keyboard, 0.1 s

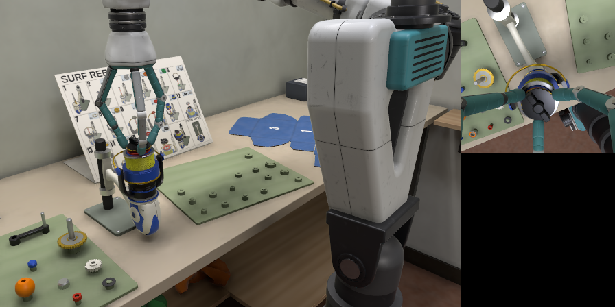R -169 281 703, 0 100 -1, 99 0 -15, 38, tips 0 -25 199, 22 13 199, -22 13 199. Camera 486, 0 39 92, 100 -1 0

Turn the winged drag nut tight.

> e12 x15
